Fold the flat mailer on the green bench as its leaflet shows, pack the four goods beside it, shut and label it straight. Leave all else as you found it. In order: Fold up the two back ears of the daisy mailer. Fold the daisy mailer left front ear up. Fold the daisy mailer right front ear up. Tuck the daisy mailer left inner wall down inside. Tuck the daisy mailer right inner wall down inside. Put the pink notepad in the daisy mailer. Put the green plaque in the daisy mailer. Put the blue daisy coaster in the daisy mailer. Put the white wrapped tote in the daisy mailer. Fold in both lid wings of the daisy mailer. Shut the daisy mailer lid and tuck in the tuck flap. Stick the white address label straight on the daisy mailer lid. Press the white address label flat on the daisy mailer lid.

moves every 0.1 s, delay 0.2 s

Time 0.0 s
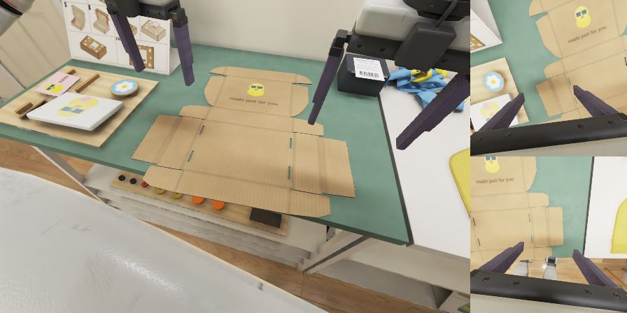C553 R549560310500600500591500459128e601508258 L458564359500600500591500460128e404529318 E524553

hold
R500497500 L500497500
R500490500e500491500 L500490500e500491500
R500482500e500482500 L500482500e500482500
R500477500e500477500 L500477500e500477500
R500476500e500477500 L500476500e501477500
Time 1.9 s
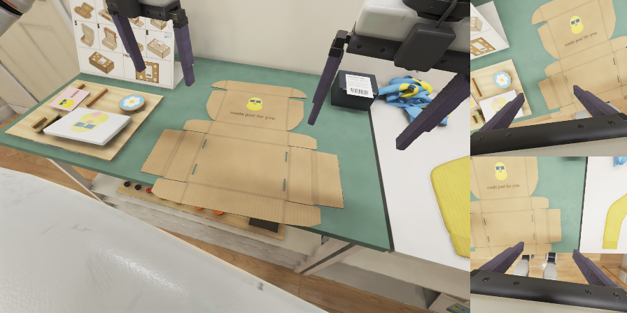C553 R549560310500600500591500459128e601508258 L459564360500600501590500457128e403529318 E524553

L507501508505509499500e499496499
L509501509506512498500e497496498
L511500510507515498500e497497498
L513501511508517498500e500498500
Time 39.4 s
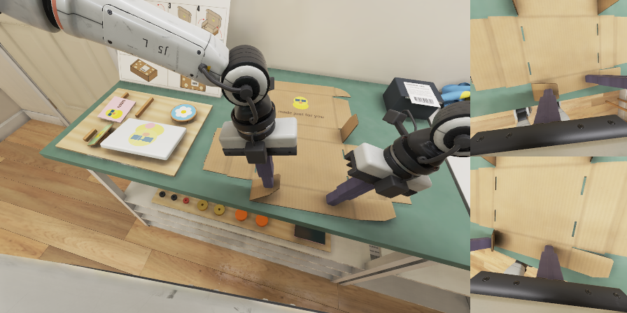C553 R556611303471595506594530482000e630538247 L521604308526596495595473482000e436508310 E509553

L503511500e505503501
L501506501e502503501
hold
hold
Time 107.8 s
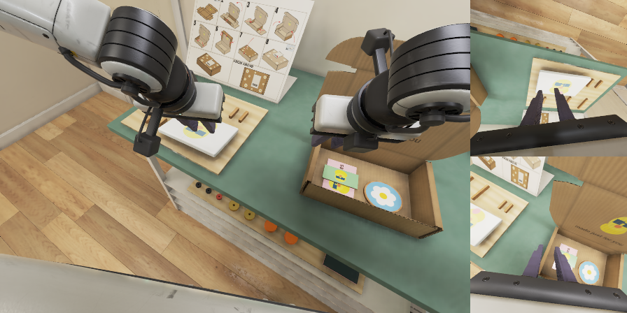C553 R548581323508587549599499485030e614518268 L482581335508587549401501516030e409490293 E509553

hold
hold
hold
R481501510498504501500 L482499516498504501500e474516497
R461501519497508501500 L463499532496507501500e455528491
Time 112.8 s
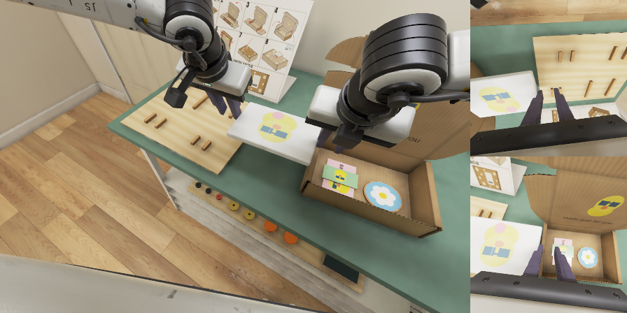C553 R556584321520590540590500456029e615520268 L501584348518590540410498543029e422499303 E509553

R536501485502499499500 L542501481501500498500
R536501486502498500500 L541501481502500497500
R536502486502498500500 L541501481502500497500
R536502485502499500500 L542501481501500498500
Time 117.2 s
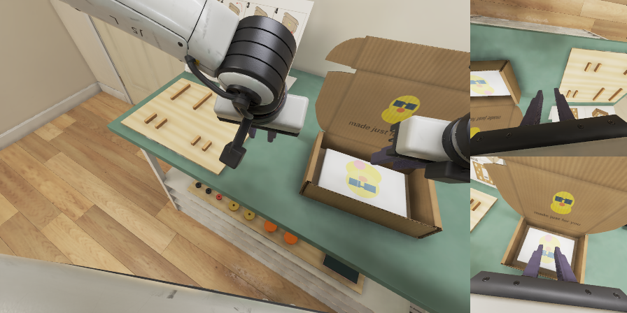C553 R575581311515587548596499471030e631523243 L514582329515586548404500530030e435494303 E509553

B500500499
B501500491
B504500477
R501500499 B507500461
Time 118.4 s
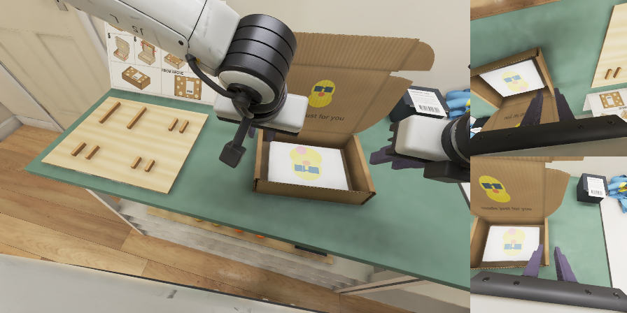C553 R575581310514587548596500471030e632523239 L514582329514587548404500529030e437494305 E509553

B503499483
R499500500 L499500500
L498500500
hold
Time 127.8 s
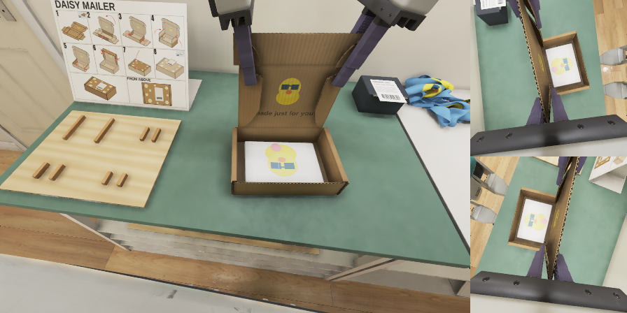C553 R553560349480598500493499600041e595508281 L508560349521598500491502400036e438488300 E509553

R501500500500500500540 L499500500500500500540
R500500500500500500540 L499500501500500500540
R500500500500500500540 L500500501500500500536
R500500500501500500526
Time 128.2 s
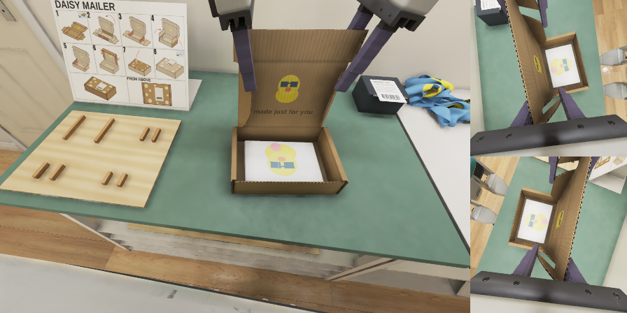C553 R553560349479598500493499600058e595508280 L508560349521598500491502400070e438488300 E509553

hold
R500500500500500500500
R499490501500502497500 L494500497500499502500
R498471503502507493500 L485499491501497506500
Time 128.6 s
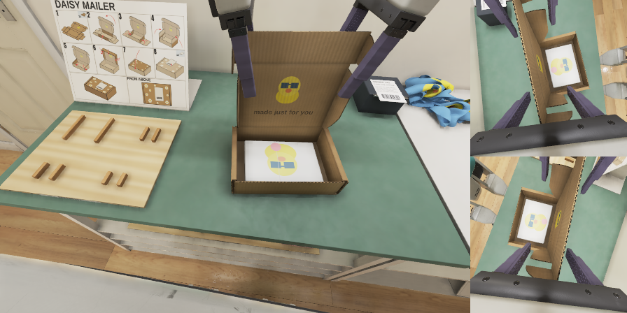C553 R553560349479598501493498600095e596508280 L508560349521598500491502400095e438489300 E509553

R497467503503508492460 L470498488501496509500
R499482501502504496460 L454498489500497510500e478490491
R500497500501501499460 L457501486502502510460e473493491
L476504476506511508460
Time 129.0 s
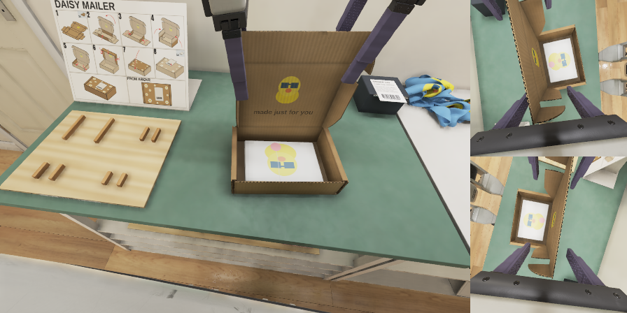C553 R552550350488599504501496600095e591502280 L499560346511599502494502400095e432484296 E509553

L492503468509518506460
R501500500500500500460 L496503465510520506500
R500501501499500500460 L497507467509520505460
R500501500499500500462 L499512469509520505460
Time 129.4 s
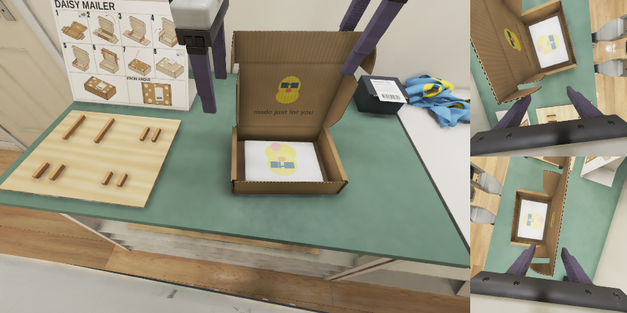C553 R552550349488599505501495600045e591502280 L489561335502599511476511404072e424478289 E509553

L502518473509520505460
L506524479509520505460
L509528487508517505466
L511531494507514504500
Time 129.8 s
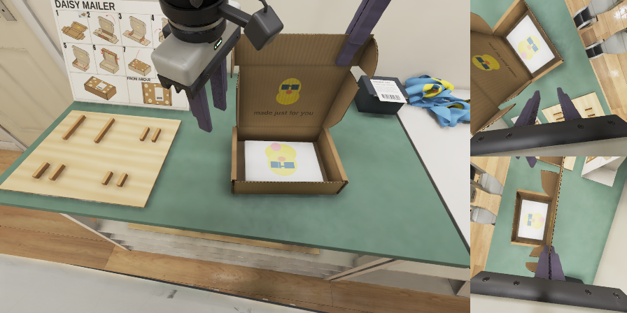C553 R552550349488599504501496600002e591502280 L489567322500597526447522418023e424474284 E509553

L512532498504509502500
L513531499
L513531500500501500500
L512531500
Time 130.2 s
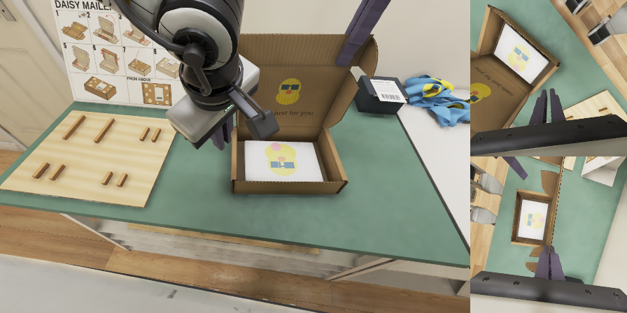C553 R552550349488599504501496600002e591502280 L494581320500594534433525431000e434475288 E509553

L509529500
L505523500e518507506
L502515500
hold
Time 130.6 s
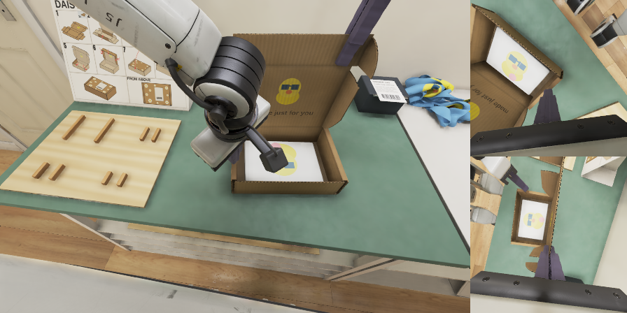C553 R552550349488599504501496600002e591502280 L499594319500594534432525431000e444480292 E509553

L499505500
hold
hold
R500500501511500500500
R501501500521500499500
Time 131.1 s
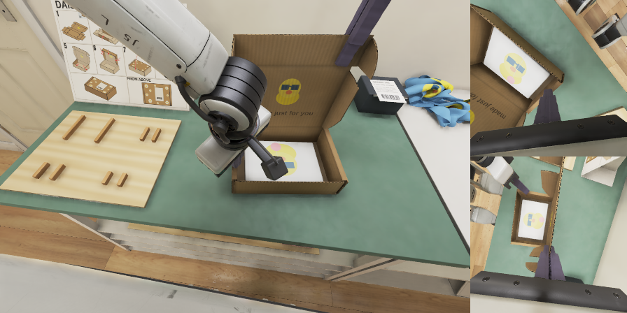C553 R552550350488599504501496600002e591502280 L499595320501594535432526431000e445480293 E509553

R501501498524500499500
R502501500526500499500
R502502501531500499500
R502502500533500499500
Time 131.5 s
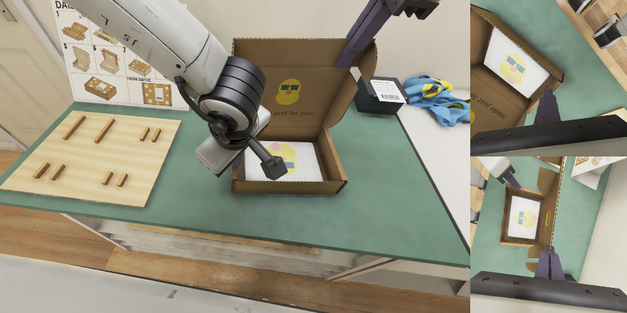C553 R552550349488594532501468595002e608502268 L499595320501594535432526431000e445480293 E509553

R501501499522500499500
R500501501506500500540 L498505500
R501501505488500500540e488491511
R501501504474500500540
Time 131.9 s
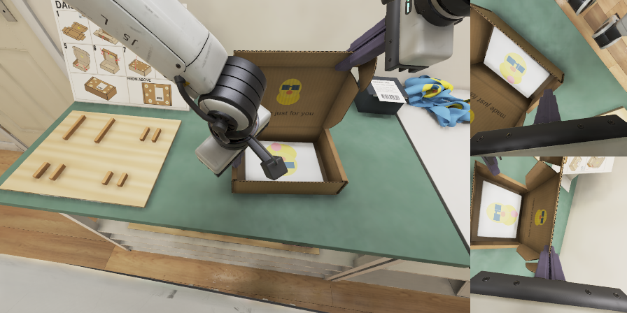C553 R552551348488576564501435576002e618505258 L499595320501594535432526431000e445480293 E509553

R501500503471500500540 L497503500499500500530
R499500501482500500540 L492491499
R498499500494500500540 L485478497500500501500
R500498499500500499538 L484469497499504501500
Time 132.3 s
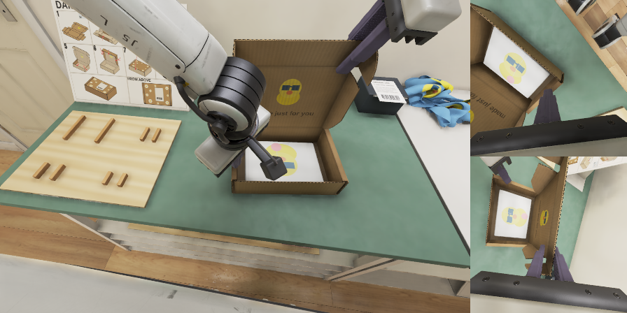C553 R553551349488593535501465594041e607501268 L499595319501594534432526431000e442479292 E509553

R501499499 L484468497497508502500
R501502497 L483469498495511503500
R502503494 L483469498494513504500
R506503489500499498500 L484468500494514504500
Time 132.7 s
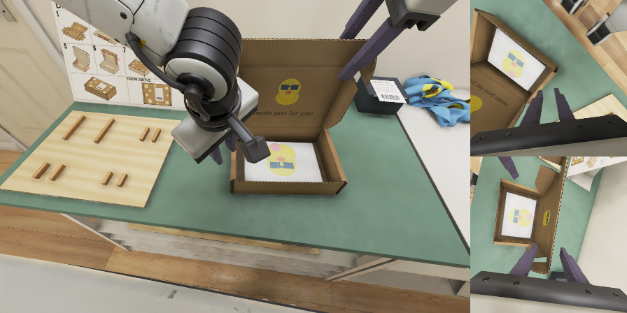C553 R552551349488594533501467594079e607501268 L492582318502595531427522436030e427476287 E509553

R513504488500497495500 L485468504494514504500
R531503491501494493500 L487469510494514504500
R548502496500489491460 L491472516494514504500
R555500501497476486460 L495476523494514504500
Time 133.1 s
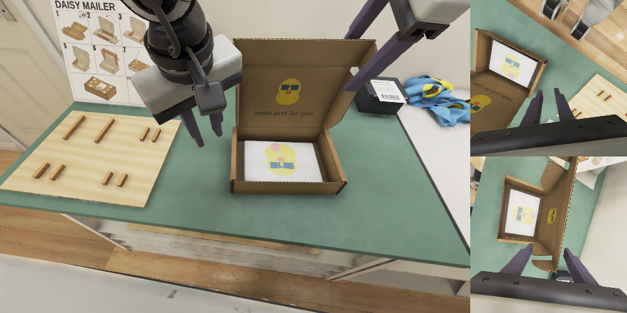C553 R557552344492594534496466594080e612501264 L485568319502597522414513451030e414478285 E509553

R549499506493464483460 L498480529494514504500
R528498508490457485460 L501485533494514504500
R506500508489453489473 L504489534494514504500
R495501509488452490500 L505491535495514503500
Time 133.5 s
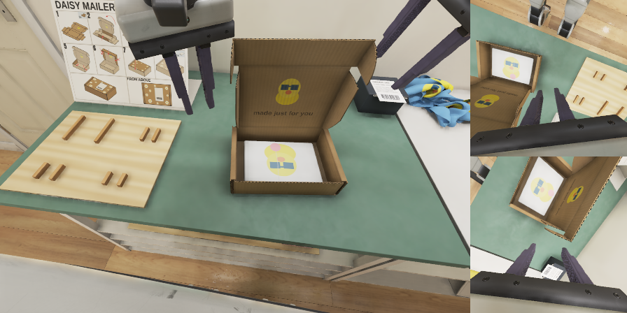C553 R578552345499597526453476585046e612504264 L483558330501599512405504470030e416483291 E509553

R492501510488453491500 L505492536495514503500
R491500510488453491500 L505492536495515504500
R492501509489455492500 L506492533495514503500
R494501506494472495500 L504495520498508502500
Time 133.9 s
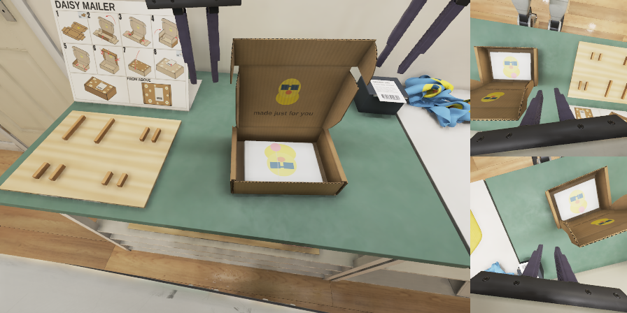C553 R576552349500600507406498535030e597504277 L485554345497600503400497491030e429489299 E509553

R498501502498490498500 L501498507
L500499501501500500500
hold
hold
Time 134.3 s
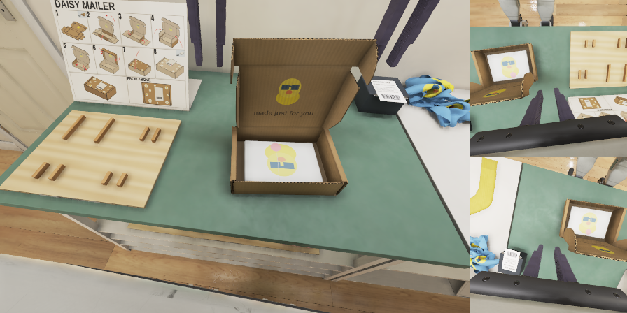C553 R575552351505600499400505501030e590504282 L486552352495600500400495501030e435491301 E509553

L500500500
hold
hold
L500500499
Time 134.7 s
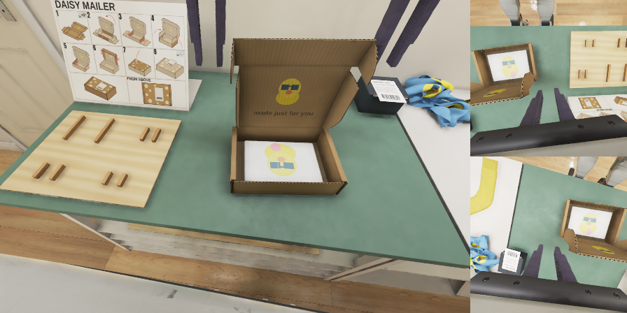C553 R575552351505600499400505501030e590504281 L486552352495600500400495501030e434491301 E509553

hold
L500499500
hold
hold
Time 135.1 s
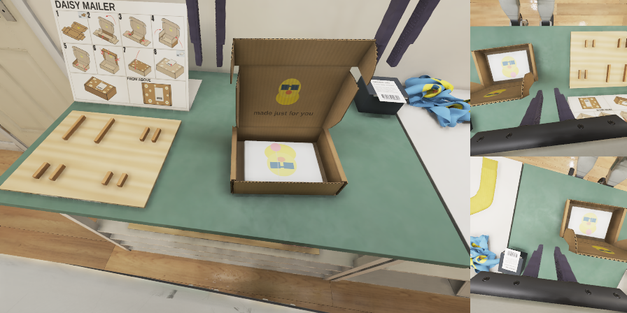C553 R575552351505600500400505501030e591504281 L486552352495600500400495501030e434491301 E509553

R491500501 L508501502
R483500501501501500500 L516501503500501500500
R484500498 L515501499
R491500491e507495494 L508501491
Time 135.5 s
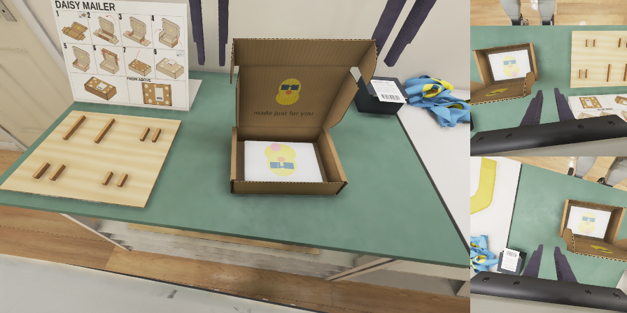C553 R571552351505600500400505502030e589504282 L490552352495600500400495501030e438492302 E509553

R496504476e524495485 L503504476e488488492
R498509461 L501508462e478485488
R498514455 L501513456500500500500
R498518457 L500517457
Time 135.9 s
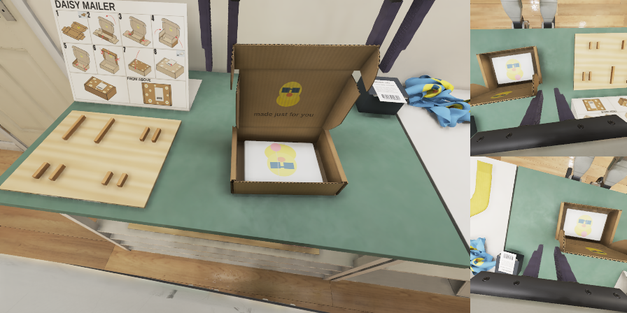C553 R569554342506600501400506502029e599503276 L491554343495600500400495502029e434488299 E509553

R498522460 L500522459
R498525462 L501525461
R498528465 L501528464
R499531467 L501531467
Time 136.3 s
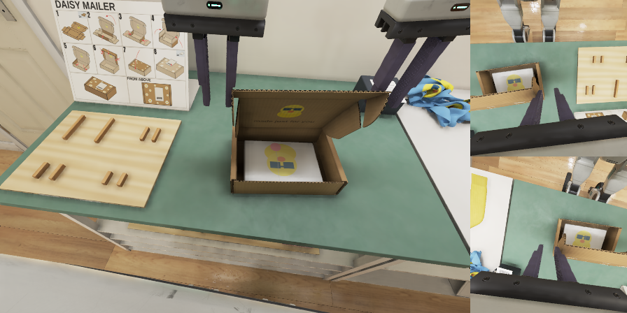C553 R568562324506600502400506502029e612506266 L491562325495600501400495502029e426485296 E509553

R499534471 L500534470
R499536473e513512488 L501536473
R499538477e511512490 L501538477e506504505
R499537481e508513494 L501536481
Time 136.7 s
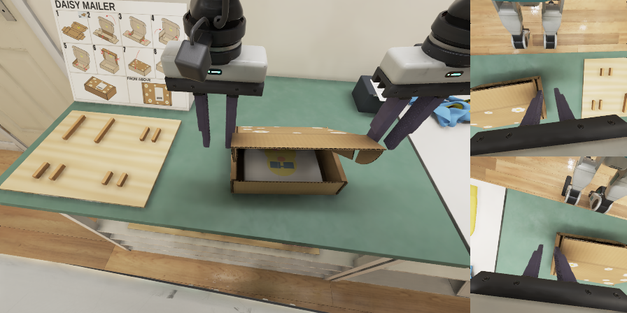C553 R568576311506600501400506502029e620511259 L491576312495600501400495502029e424486296 E509553

R499523489 L501523489
R499508496
hold
R499500501
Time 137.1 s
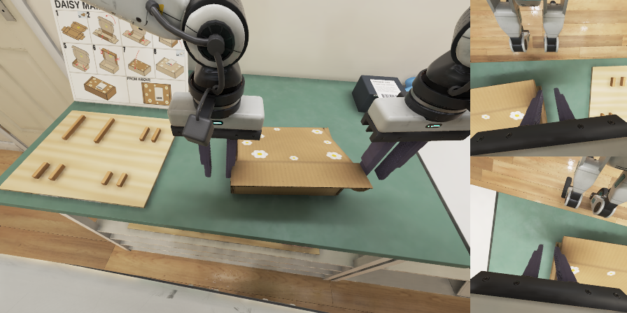C553 R568586305505600501400505502029e622515257 L491587307495600500400495502030e427488298 E509553

L501499500
R499503500500500501500 L501503499
R499521494500500503500 L500521494500501497500
R499540488500501505500 L500539489500501495500
R499542489 L500541490
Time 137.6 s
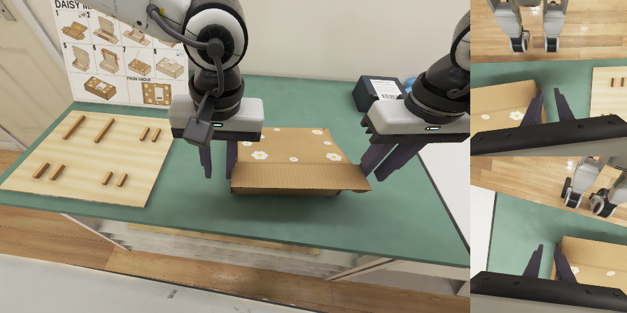C553 R568590304504600501400504502029e623517256 L491590306496600500400496502030e426489299 E509553

R500533494 L500532494
R500525497 L500524497
R500519499 L500519499500500499500
R499511500500500503500 L501512500500500497500
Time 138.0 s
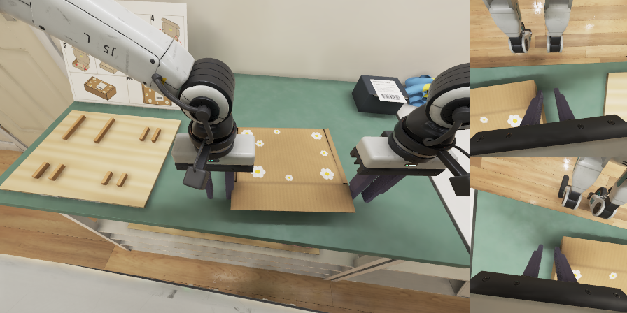C553 R567605301501600500400501503029e625524255 L491605302499600500400499503030e429495303 E509553

R498505500500500505500 L502505500500500496500
R498504500500500505500 L502504500500500496500
R499503500499500503500 L502503500499500497500
R501501500499500498500 L500500500499500502500
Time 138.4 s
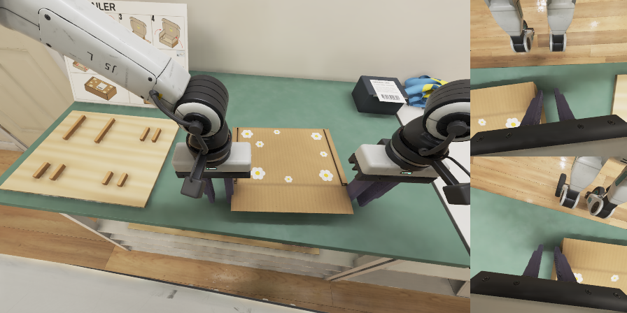C553 R567608301494600501400494503029e627526252 L491608302505600501400505503029e427497304 E509553

R503498500499500493500e493491511 L497498500500500507500
R503498500500500493500 L497497500500500508500e517494499
R502499500500500495500 L498499500500500505500
R501503500 L499503500500500503500
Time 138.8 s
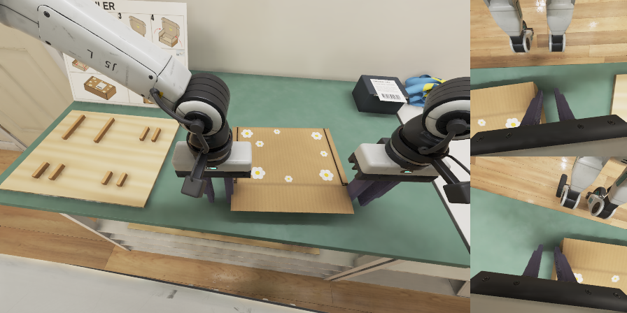C553 R567606300500600501400500503029e625523255 L491607302500600500400500503030e430495303 E509553

R500506500 L500506501
R500507500499500499500 L500507500
hold
hold
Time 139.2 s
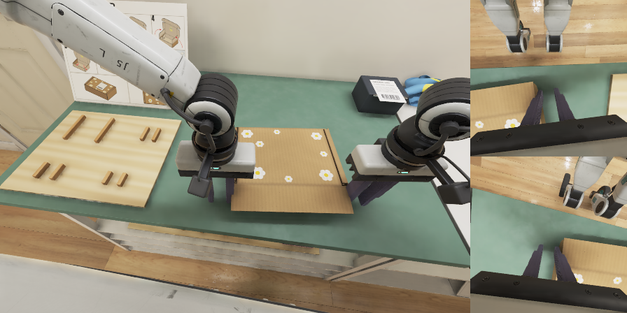C553 R568607301502600501400502503029e625524256 L491607303498600501400498502029e432495304 E509553

R500495499 L499495499
R500483499 L499483499
R500471503500500498500 L499471503500500502500
R500466505 L500465505
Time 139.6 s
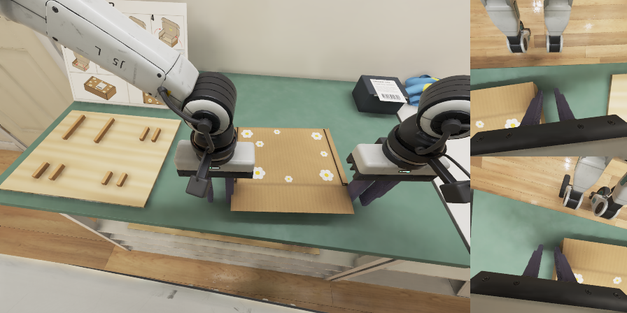C553 R568604300502600500400502503029e625522255 L490604302498600500400498503030e430493302 E509553

R500469507 L501469507500500502500
R499475507499500498500 L502475506499500502500
R498485504 L502486504
hold
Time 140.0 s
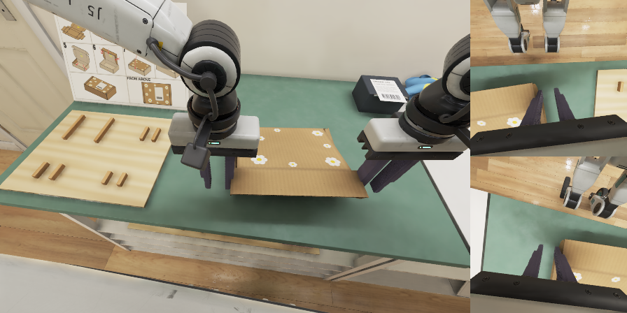C553 R568591303505600500400505503029e623517256 L490591304495600500400495503029e427489299 E509553

hold
R499500501
hold
hold
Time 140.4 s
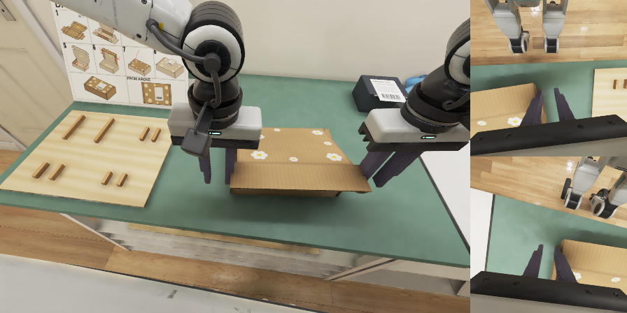C553 R568590303505600500400505503029e623517257 L490590305495600500400495503029e427489299 E509553

R499482507 L502482508
R499464514 L502465516501501500500
R498457521e490480507 L502458522
R499458526 L502458526500500500500
R499460532 L502460532
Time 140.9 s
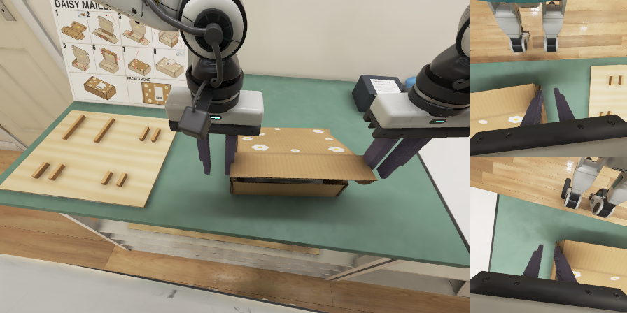C553 R568580307505600500400505503029e620512258 L491580309495600501400495504029e424486297 E509553

R500465533 L502465533
R503477523 L498478523
R507490510 L494491510
R513496504501501500500 L488496505e492497495
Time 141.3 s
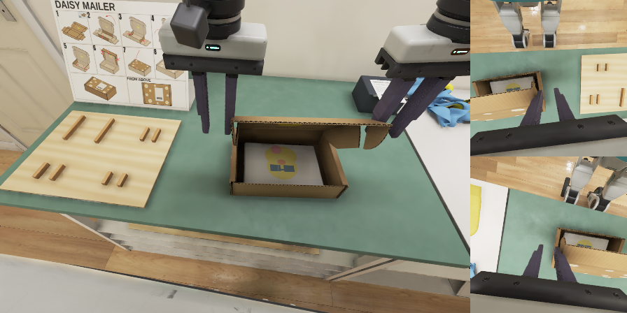C553 R568565319505600499400505503029e614506264 L491565322495600500400495503030e425486296 E509553

R515498503 L485498504
R510499502 L490499503
hold
hold
